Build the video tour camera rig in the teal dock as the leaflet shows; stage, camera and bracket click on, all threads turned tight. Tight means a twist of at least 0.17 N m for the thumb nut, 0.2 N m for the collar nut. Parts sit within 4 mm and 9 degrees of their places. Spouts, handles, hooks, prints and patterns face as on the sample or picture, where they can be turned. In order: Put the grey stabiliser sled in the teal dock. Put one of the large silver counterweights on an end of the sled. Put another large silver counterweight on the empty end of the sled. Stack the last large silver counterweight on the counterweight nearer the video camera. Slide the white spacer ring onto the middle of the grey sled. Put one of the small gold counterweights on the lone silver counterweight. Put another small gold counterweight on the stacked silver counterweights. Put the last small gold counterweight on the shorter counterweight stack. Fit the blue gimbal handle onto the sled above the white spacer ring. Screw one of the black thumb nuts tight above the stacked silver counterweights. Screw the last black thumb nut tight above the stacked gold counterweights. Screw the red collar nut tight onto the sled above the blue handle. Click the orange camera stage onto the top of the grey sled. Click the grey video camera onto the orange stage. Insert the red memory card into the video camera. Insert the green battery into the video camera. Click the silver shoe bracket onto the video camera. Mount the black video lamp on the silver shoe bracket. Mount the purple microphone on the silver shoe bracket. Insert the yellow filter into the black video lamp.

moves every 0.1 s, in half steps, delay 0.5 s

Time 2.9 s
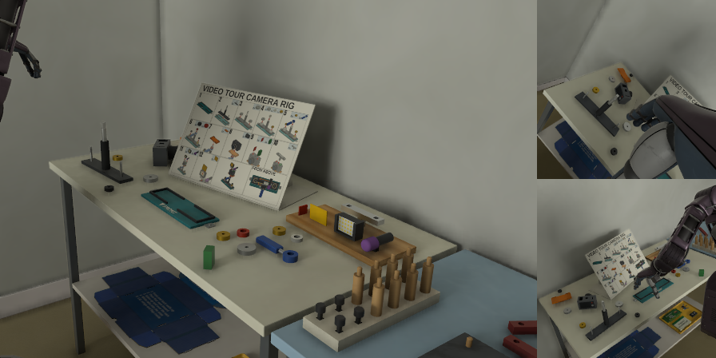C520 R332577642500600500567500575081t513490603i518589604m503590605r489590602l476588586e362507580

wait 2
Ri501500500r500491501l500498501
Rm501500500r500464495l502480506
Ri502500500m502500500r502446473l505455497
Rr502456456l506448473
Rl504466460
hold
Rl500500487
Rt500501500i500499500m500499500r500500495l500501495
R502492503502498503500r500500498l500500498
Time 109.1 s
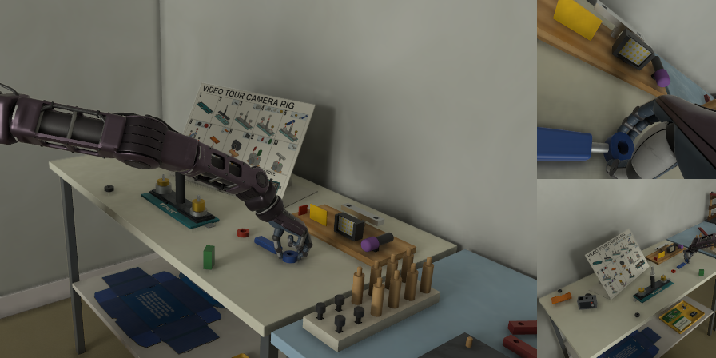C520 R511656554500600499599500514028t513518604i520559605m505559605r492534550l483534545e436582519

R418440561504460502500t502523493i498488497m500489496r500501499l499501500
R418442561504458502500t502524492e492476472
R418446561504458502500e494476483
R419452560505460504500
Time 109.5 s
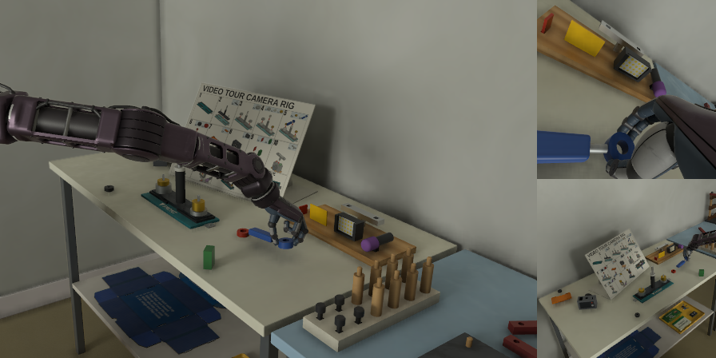C520 R507647558500600500598500522028t513518604i520559605m505559605r492535548l483534543e436576512

R434470549502468503500
R452486536502476503500
R473498521501486502500
hold
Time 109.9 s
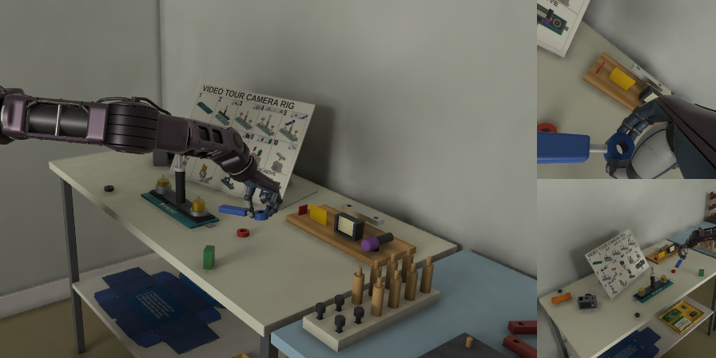C520 R492635569499600502589500546028t513519604i520559605m505559605r491536547l481535543e435571504

hold
R497498499501500502500
hold
hold
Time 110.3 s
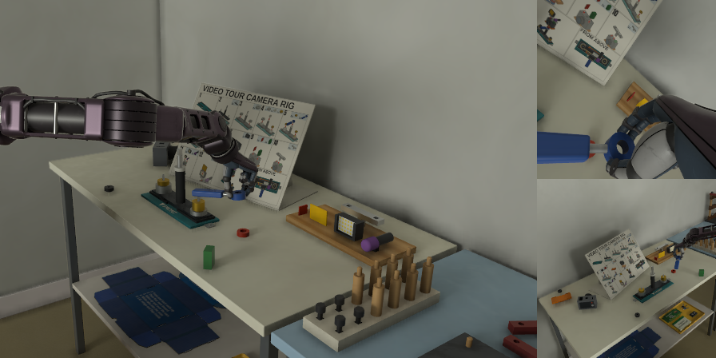C520 R479629579497600503576500565028t513519604i520559606m506559605r492536547l481535543e435568503

hold
B500498502
B498493508
R498500501 B496485517
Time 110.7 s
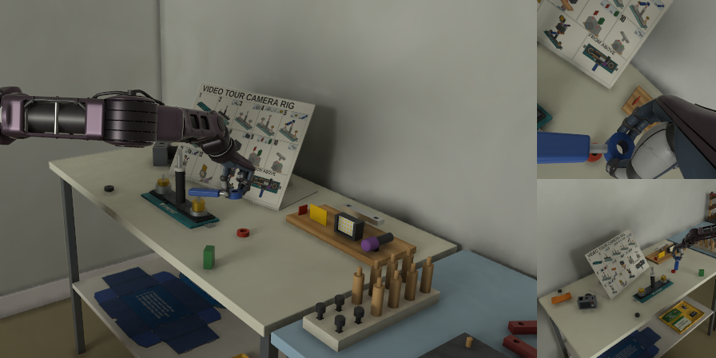C520 R478629580496600504575500567028t513519604i520559606m506559605r492536547l481535543e435568504

B494477527
B492469536
B491462544
B490456551
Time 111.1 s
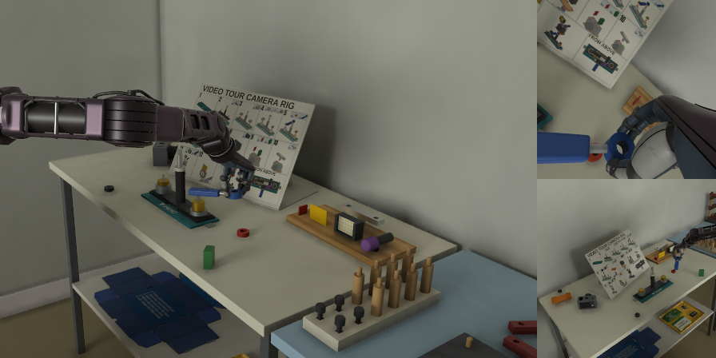C520 R478629580496600504574500567028t513519604i520559606m506559605r492536547l481535543e435568504

B489451556
B488447561
B488443566
B487440570
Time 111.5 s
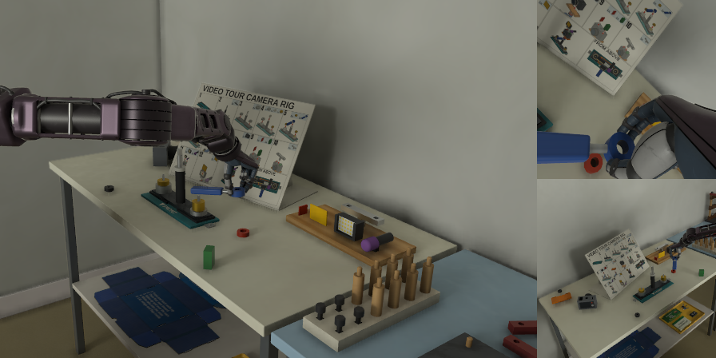C520 R480629585496600504569500572028t513519604i520559606m506559605r492536547l481535543e443568505

B487439571
B488440569
B488441568
B488443566
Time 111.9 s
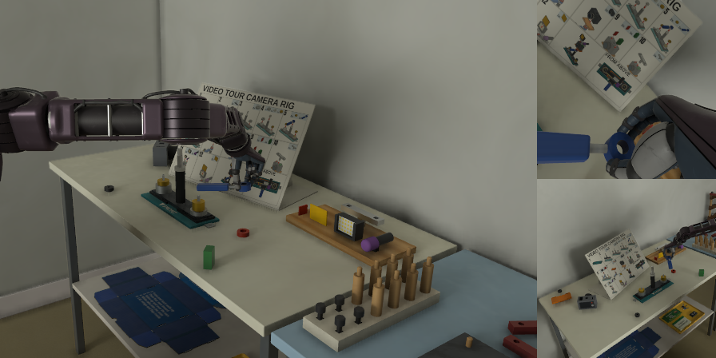C520 R483629595495600503556500583028t513519604i520559606m506559605r492536547l481535543e460568510

B488445564
B489450558
B490455552
B491461545
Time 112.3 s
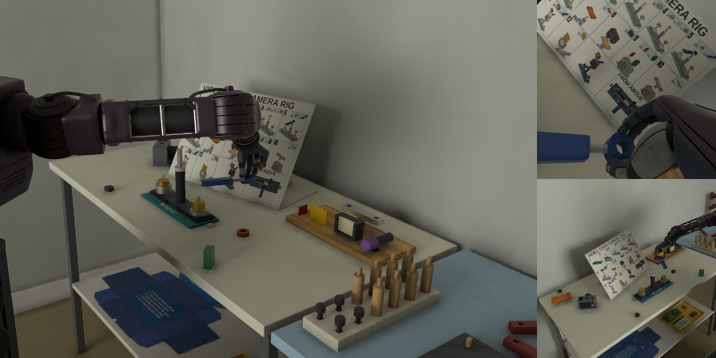C520 R485629609495600502537500593028t513519604i520559606m506559605r492536547l481535543e480568521

B492467538
B493475530
B495483521
B497491511
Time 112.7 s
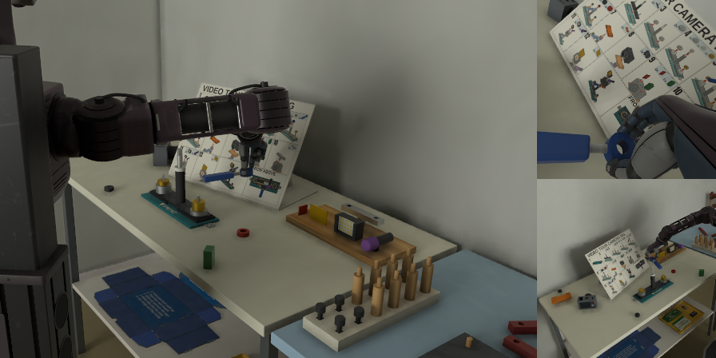C520 R484629622494600501519500598028t513519604i520559606m506559605r492536547l481535543e496568535

hold
hold
R499498498
hold
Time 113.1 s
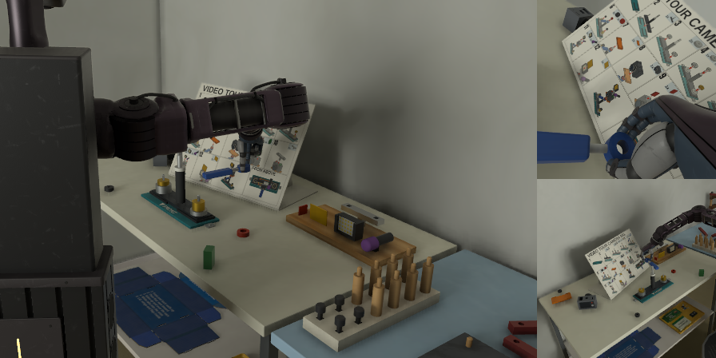C520 R482629629494600500507500600028t513519604i520559606m506559605r492536547l481535543e504568544

hold
hold
hold
R491476496500498500500
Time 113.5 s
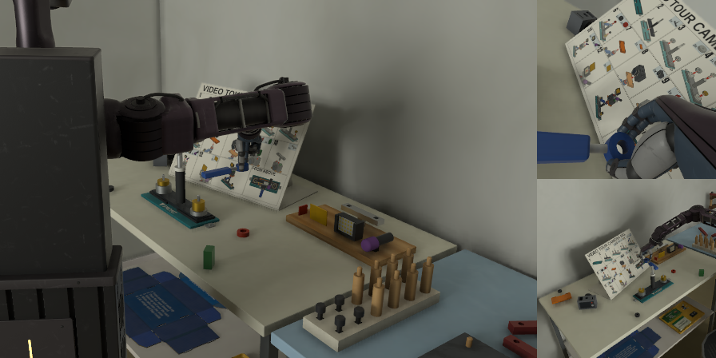C520 R481629630494600500505500600028t513519604i520559606m506559605r492536547l481535543e505568546

R479456496500492500500
R451440492501482502500
R426438489499472503500
R406434487500466504500
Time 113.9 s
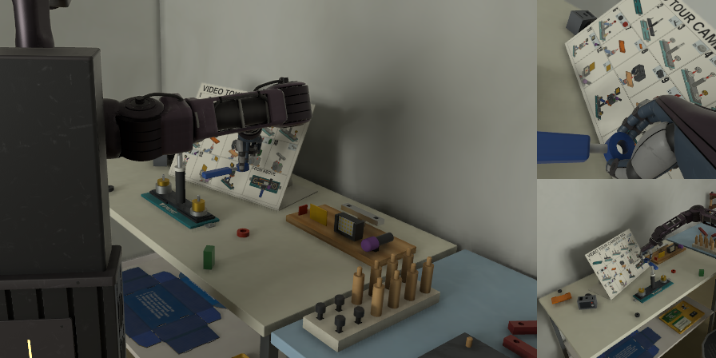C520 R481629630494600500505500600028t513519604i520559606m506559605r492536547l481535543e505568546

R401438487498464504500
R398442486498462504500
R398448486498462504500e475472529
R403466486499462505500
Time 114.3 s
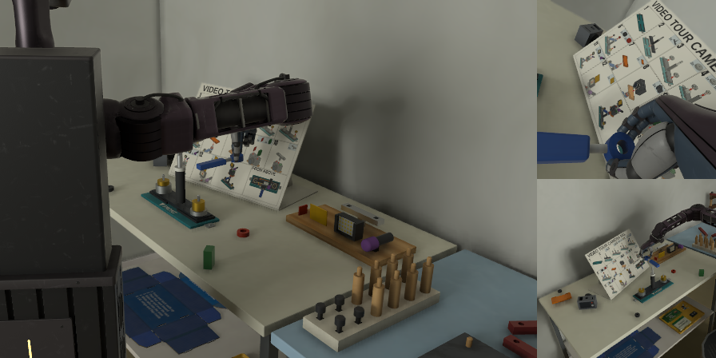C520 R475621629494600500497500600028t513519604i520559606m506559605r492536547l481535543e505567545

R413488487499462505500
R438518490498470504500
R465536493499480503500
R486530497
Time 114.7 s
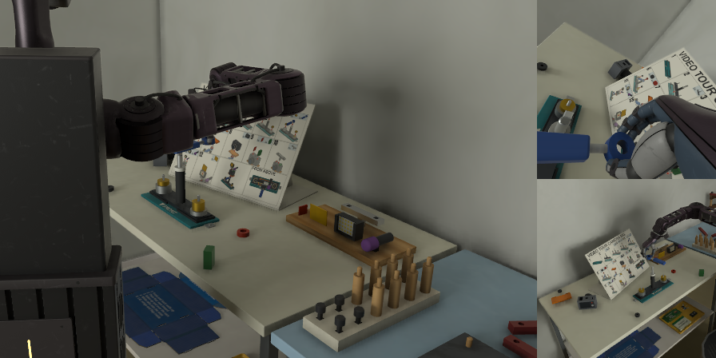C520 R456609627492600497472500596028t513519604i520559606m506559605r492536547l481535543e503563549

R495514496500496500500
hold
hold
hold
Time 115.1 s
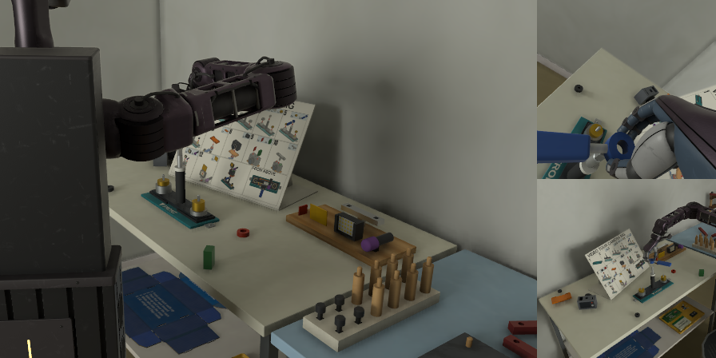C520 R441609625490599494452500587028t513519604i520559606m506559605r492536547l481535543e498560554

R497508499498504501500
R497518499497508502500
R497524499
R497524499
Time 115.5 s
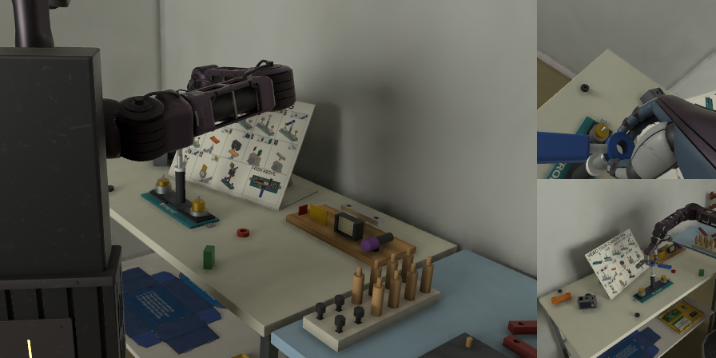C520 R440612625490599494449500586028t513519604i520559606m506559605r492536547l481535543e497562555

R497522499
R499524498
R499532498
R499542498
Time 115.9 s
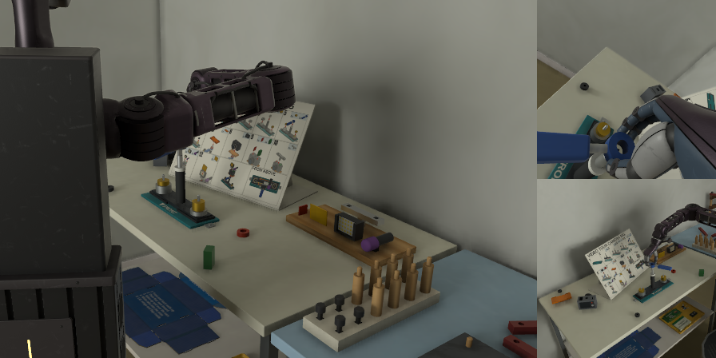C520 R440614625489599493452501587028t513519604i520559606m506559605r492536547l481535543e497563556

R497540499
R497530499
R499514498t501520494i499489497m499491498l501500500
R499504498t501517496i500491498m499493499
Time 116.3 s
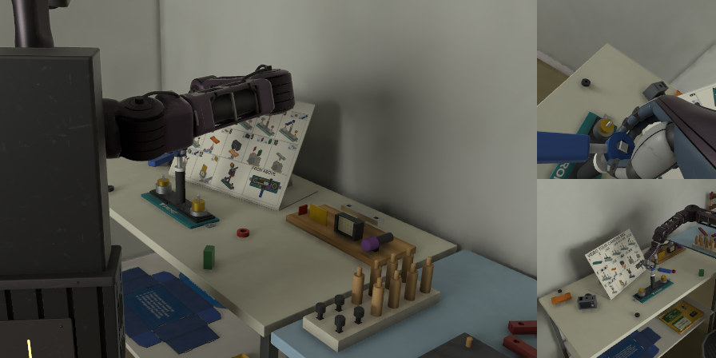C520 R440619625489599493452501588028t513519604i520559606m506559605r492536547l481535543e497564556

hold
hold
Rt501509498i499496499m500496499
Rt500501500i499500500m500500499
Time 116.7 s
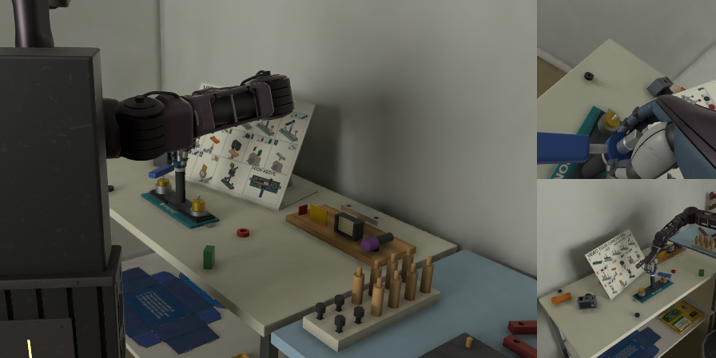C520 R440627625489599493452501588028t513519604i520559606m506559605r492536547l481535543e496567557

Rt500498500i499502500m500502500
Rt500496500i500504500m500504500
Rt500491499i500511499m500511500r500500501l500499501
Rt500489500i500511500r500497503l501497503
Rt500493500r500498505l500499504
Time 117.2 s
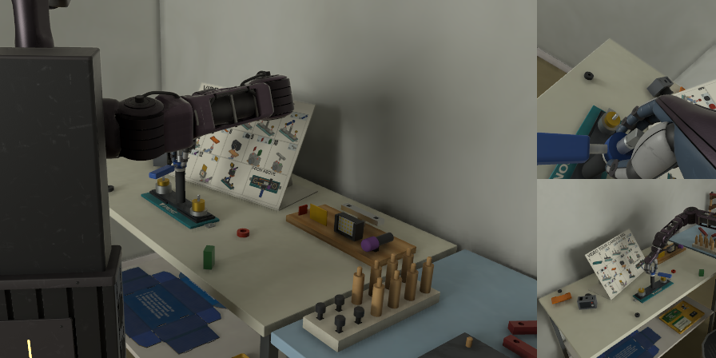C520 R440627625489599493452501588029t513518604i521559606m505559605r492536547l482535543e497567557

Rt500498500i500503500r500499503l500499503
Rr500500502l500501503
Ri500499500r500500502
R499492498l500500502
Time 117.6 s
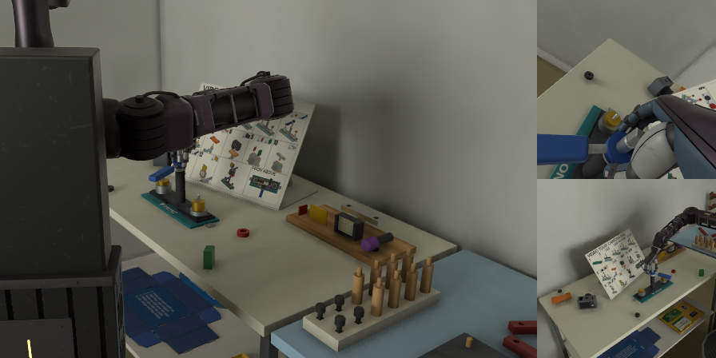C520 R440627625489599493452501588042t513512604i520566605m505567605r492536547l482535543e497568557

R499480498r500500502e501486497
R499458498t500501500i500499500m500499500r500500502l501499502
R496434498l501500501
R496412498t500504500i500499500r500500502
R497396499t500512500i499495500m500495500r500500499l500500499
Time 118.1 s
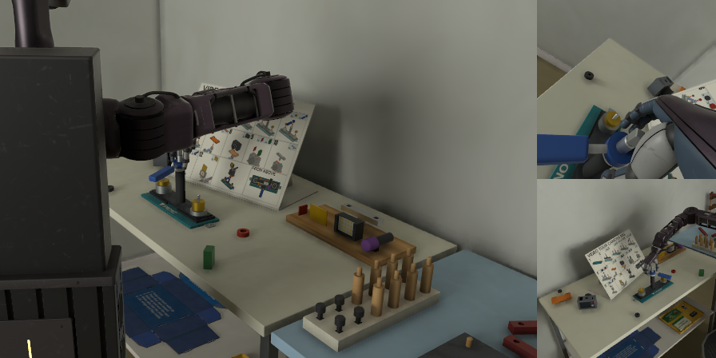C520 R440627625489599493452501588051t513508604i520571605m505571605r492534552l482534548e497568557

R499398498t500504500i500498500m500499500r500500501l500500501
R497410499t500511499i499494499m500494499r500500499l500500499
R497438499t500496500i500501500m501500500r500500501l500500501
R497470499i500501500
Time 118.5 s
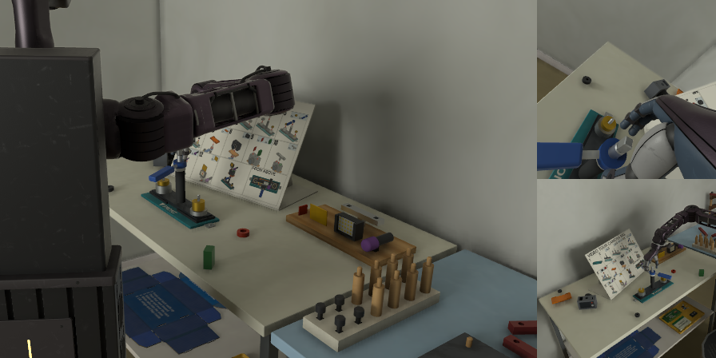C520 R440620625489599493452501588050t513508604i520570605m505571605r492534554l482533550e497564556

hold
R499498498
hold
hold
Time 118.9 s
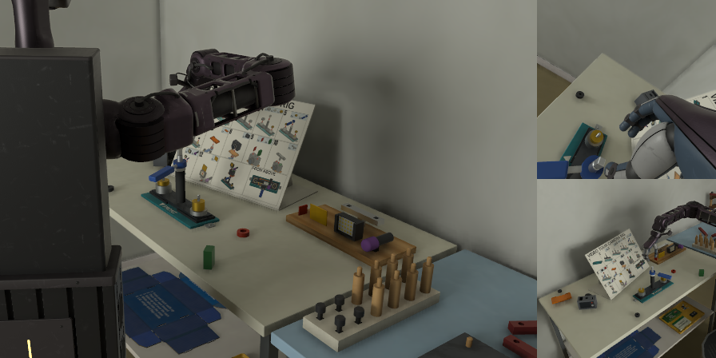C520 R440601625489599493452501588039t513516604i520567605m505568605r492534555l482533550e497558555

B503502499
B509504498
B516508496
B523511494
B529513493
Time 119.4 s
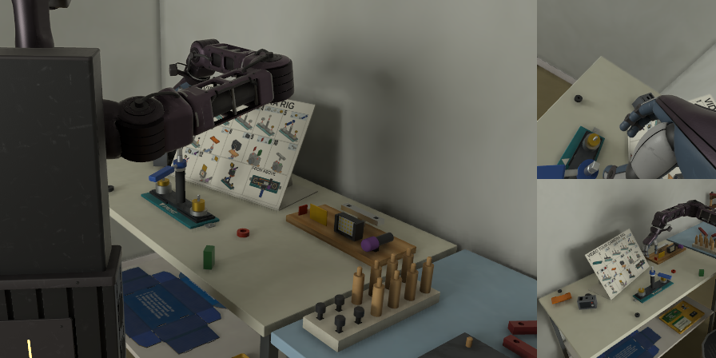C520 R440597625489599493452501588043t513512604i520567605m506568605r492534555l482533550e497557555

B536516492
B541519491
B545521489
B550523488
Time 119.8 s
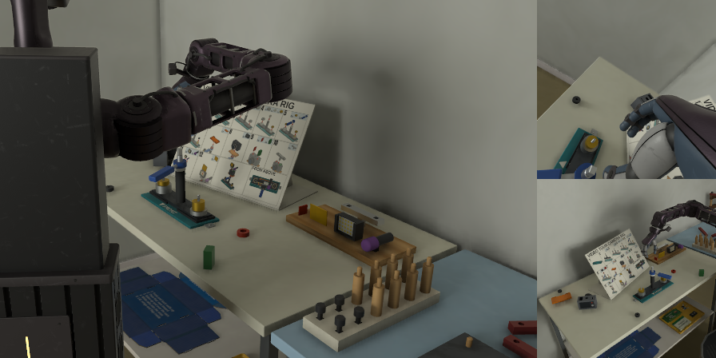C520 R439596628489599493452501588044t513512604i520567605m506568605r492534555l482533550e495557558

B554524487
B558526486
B561528485
B562529485
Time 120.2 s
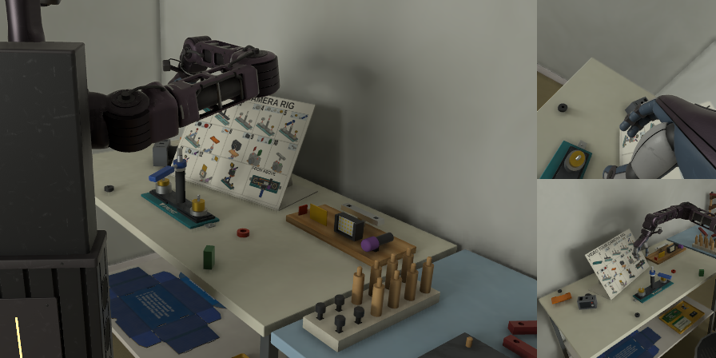C520 R434597641489599493455501589044t513512604i520567605m506568605r492534555l482533550e488557570

B565529485
B566529485
B566530484
B564530484
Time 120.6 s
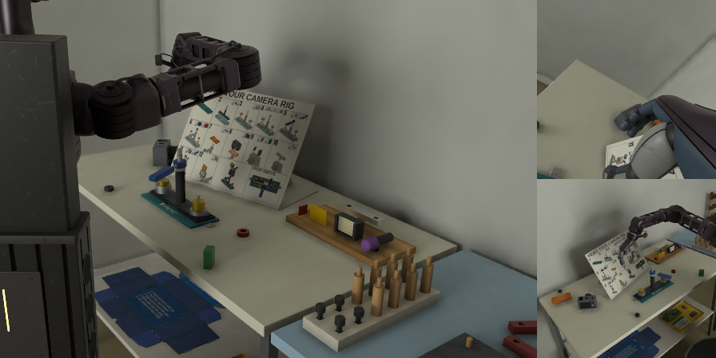C520 R427597661489599494458501591044t513512604i520567605m506568605r492534555l482533550e478557588

B563529485
B561528485
B558526486
B555525487
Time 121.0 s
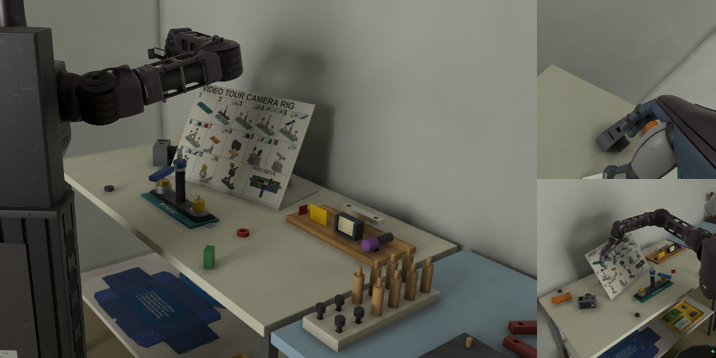C520 R419597687488599494462501593044t513512604i520567605m506568605r492534555l482533550e467557611

B552524488
B547522489
B542519490
B537517491
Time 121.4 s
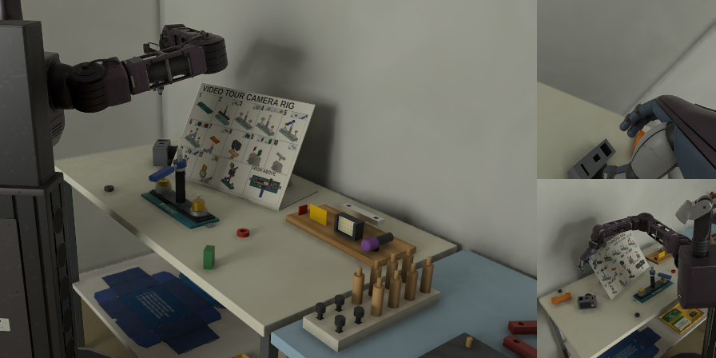C520 R413597712488599494467501594044t513512604i520567605m506568605r492534555l482533550e457557633

B531514492
B525511494
B518508496
B512506497
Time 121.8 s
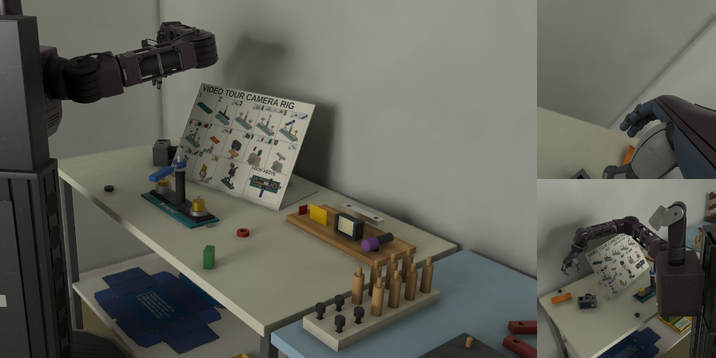C520 R408597733488599495470501595044t513512604i520567605m506568605r492534555l482533550e450557653

hold
hold
hold
hold
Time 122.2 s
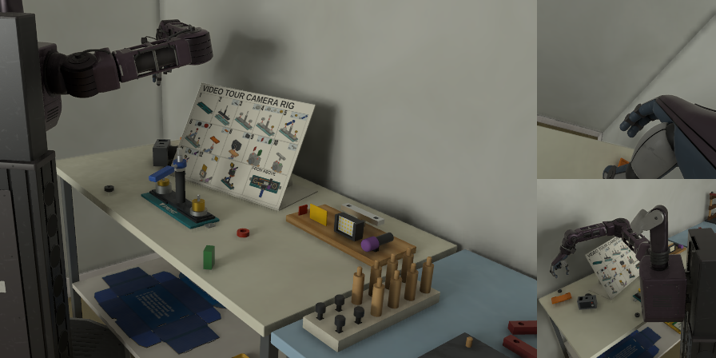C520 R406597746488599495473501596044t513512604i520567605m506568605r492534555l482533550e446557664

hold
hold
hold
hold
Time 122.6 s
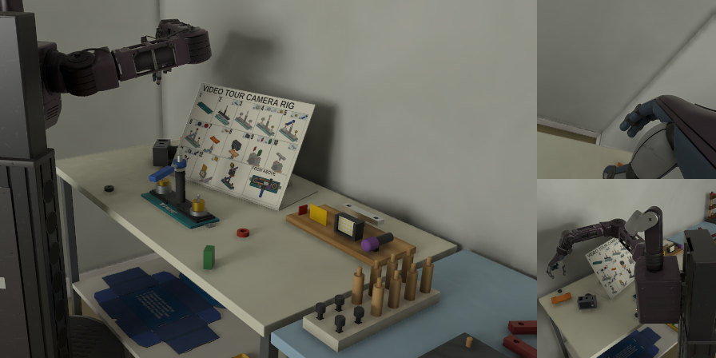C520 R406597749488599495473501596044t513512604i520567605m506568605r492534555l482533550e445557667

R508486505501502495500
R518480515503506486500
R533496527506510475500
R545520536508514467500
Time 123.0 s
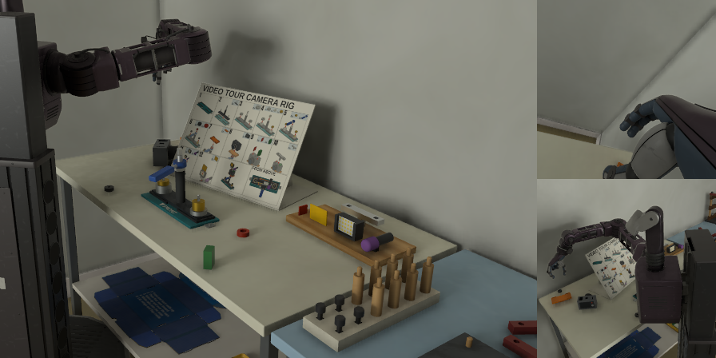C520 R406597749488599495473501596044t513512604i520567605m506568605r492534555l482533550e445557667

R552536541509516464500
R554542543508516463500
R554542543507516461500
R554542543507516461500
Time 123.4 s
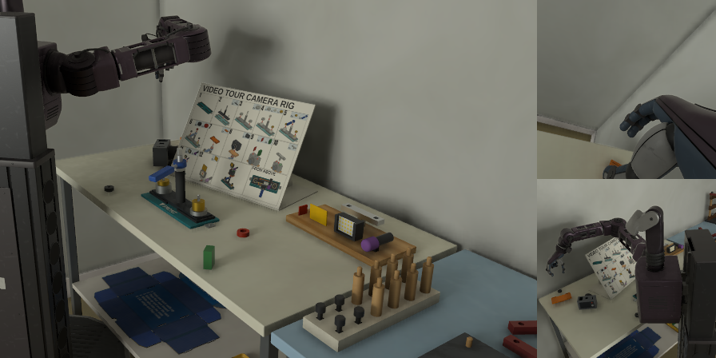C520 R409595750493600497476501597044t513512604i520567605m506568605r492534555l482533550e444556668

R554548543507516461500
R554554543504516460500
R551564542502516461500
R550574540502516461500
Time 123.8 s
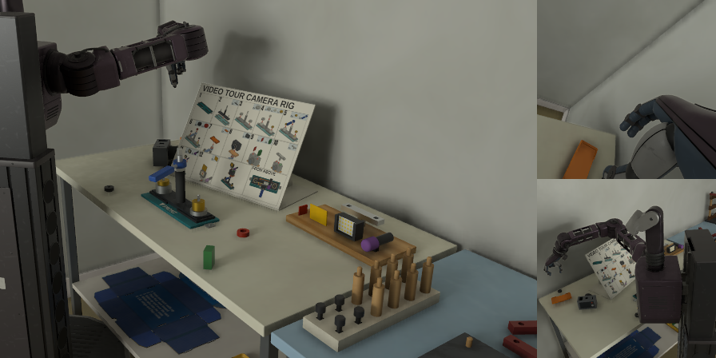C520 R420602759517599501486502599044t513512604i520567605m506568605r492534555l482533550e442556672

R545592536501516462500
R538602533500516465500
R529614525500512469500
R519614516499510475500
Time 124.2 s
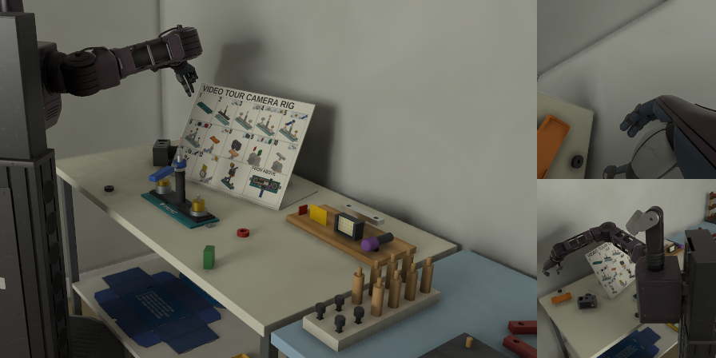C520 R432611767542591500498501600044t513512604i520567605m506568605r492534555l482533550e437558680

R509602507499506482500
R501580502500504488500
R497546499
R497518499
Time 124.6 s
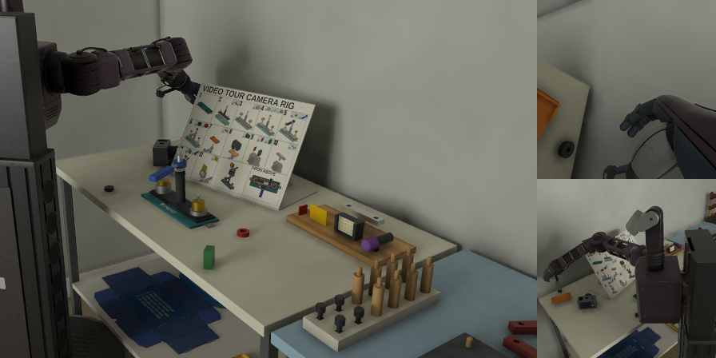C520 R442629774562578494509501600044t513512604i520567605m506568605r492534555l482533550e428567691

hold
hold
hold
Rt500499500i500501500m499499500
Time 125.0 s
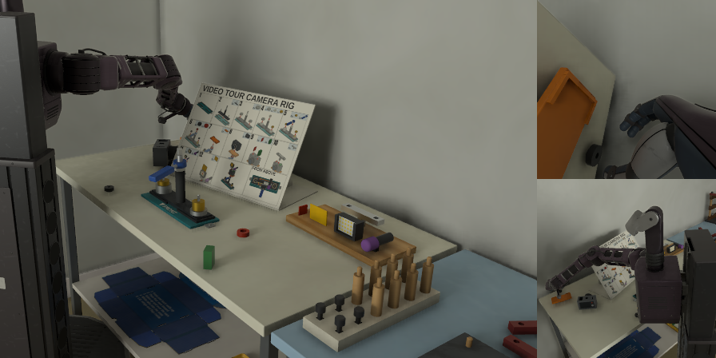C520 R444647776570571490513501599044t513512604i520567605m506568605r492534555l482533550e418581698

Rt500494501i499506501m499491497
Rt500487501i496514501m499476483
Rt500482500i494518499m500471467
Rt500484498m500479463
Rt500490498i497508498m500492478
Ri498504499m501499490
Rm500500496
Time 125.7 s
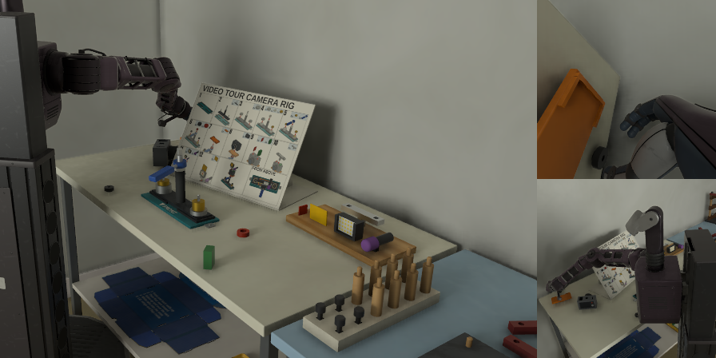C520 R444649776570571491513500599045t513510604i520569606m505566604r492534555l482533550e417583698

hold
Rt500502501i500498501
R501500497i500498501m500500499
R502502499t500501500i500494502
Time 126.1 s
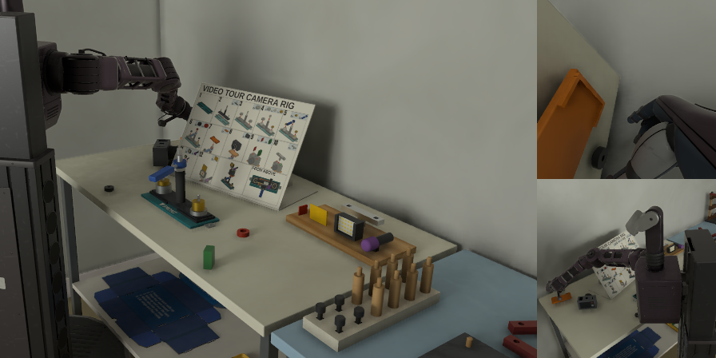C520 R444649776570571491513500599058t513492604i514587605m505537567r492534555l482533550e417583698

R503502498t500506502i500490503m500500498r500500499l500500499
R502502499t500505501i500496501m501500500r500501500l501500500
Rt500507502i500497501m500500499r500501500
R501502497t500504500i500501499m500500501r500500501
